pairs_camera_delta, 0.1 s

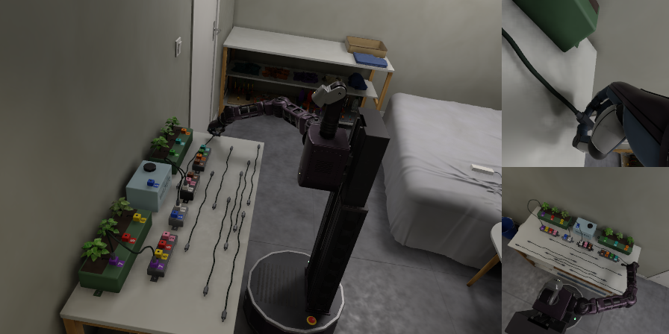R -199 -175 2078, -1 66 75, -90 -33 28, 4, tips 15 26 90, 16 49 91, 6 37 54, -8 34 49, -18 33 44. Base. Camera 1075, 12 -82 -57

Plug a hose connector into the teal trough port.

position x=+13 y=+11 z=+7 rotation rx=-0.9 ry=+2.9 rz=+1.8 grip=-4 thumb thumb_x=+0 thumb_y=+5 thumb_z=-2 index index_x=+1 index_y=-5 index_z=-2 middle middle_x=+0 middle_y=+0 middle_z=+0 ring ring_x=-1 ring_y=+1 ring_z=-1 little little_x=+0 little_y=+1 little_z=-1
